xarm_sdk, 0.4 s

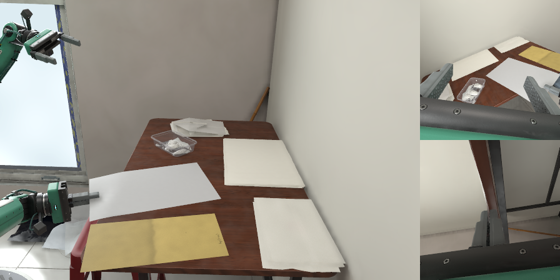R 425 -292 -6, 90 -43 1, 1 0 -100, 2. L 527 39 370, 40 -89 -20, -87 -30 -40, 110. Camera 66 -1112 543, 66 64 -39, 71 -71 3
right.set_servo_cartesian([424.5, -292.4, -5.6, -89.6, 0.1, -115.6])
right.set_gripper_position(13)
left.set_servo_cartesian([526.8, 39.4, 369.7, -117.1, -63.5, -131.4])
left.set_gripper_position(850)

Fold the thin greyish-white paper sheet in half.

right.set_servo_cartesian([432.3, -291.6, 1.5, -91.3, 0.0, -115.6])
right.set_gripper_position(0)
left.set_servo_cartesian([527.0, 39.5, 369.6, -116.9, -63.4, -131.5])
